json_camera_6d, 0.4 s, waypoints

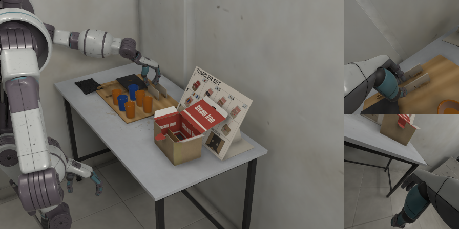R -374 320 1877, 1 85 52, 100 1 -3, 97, tips 22 -1 153, 30 117 154, 6 117 154. L -118 -180 2453, 1 86 51, -86 27 -43, 20, tips 21 -38 154, 34 -78 155, 9 -78 154. Base. Camera 1926, -1 -86 -52
{"right": {"position": [-0.374, 0.320, 1.877], "rotation": [0.030, -0.524, 0.851, 0.999, 0.006, -0.031], "gripper": 0.097, "thumb": [0.022, -0.001, 0.153], "index": [0.030, 0.117, 0.154], "middle": [0.006, 0.117, 0.154]}, "left": {"position": [-0.118, -0.180, 2.453], "rotation": [0.509, 0.435, -0.743, -0.861, 0.271, -0.431], "gripper": 0.020, "thumb": [0.021, -0.038, 0.154], "index": [0.034, -0.078, 0.155], "middle": [0.009, -0.078, 0.154]}, "base": [0.000, 0.000, 0.000]}

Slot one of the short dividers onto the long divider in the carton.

{"right": {"position": [-0.374, 0.320, 1.877], "rotation": [0.030, -0.524, 0.851, 0.999, 0.006, -0.032], "gripper": 0.098, "thumb": [0.022, -0.001, 0.153], "index": [0.030, 0.116, 0.155], "middle": [0.006, 0.117, 0.154]}, "left": {"position": [-0.118, -0.160, 2.464], "rotation": [0.509, 0.436, -0.742, -0.860, 0.273, -0.431], "gripper": 0.020, "thumb": [0.021, -0.038, 0.154], "index": [0.034, -0.078, 0.155], "middle": [0.009, -0.078, 0.154]}, "base": [0.000, 0.000, 0.000]}
